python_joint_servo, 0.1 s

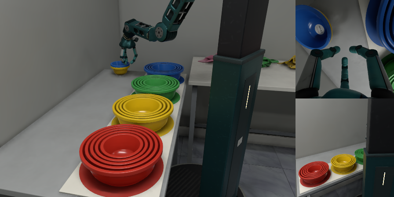R joints 6 26 72 -15 -56 -159, 608 -81 110, 8 -4 -100, -92 39 -8, 30, tips 0 -23 152, 20 12 152, -20 12 152. Torso joints 751. Base. Camera -461 904 495, 62 -67 -40, -74 -67 -1
arm.servo_j([0.101, 0.461, 1.260, -0.256, -0.976, -2.783])
arm.gripper.move(0.030)
arm.move_thumb(0.000, -0.023, 0.152)
arm.move_index(0.020, 0.012, 0.152)
arm.move_middle(-0.020, 0.012, 0.152)
torso.move(0.751)
base.move(0.000, 0.000, 0.000)

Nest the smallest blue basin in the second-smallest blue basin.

arm.servo_j([0.131, 0.579, 1.032, -0.195, -0.840, -2.860])
arm.move_index(0.019, 0.011, 0.152)
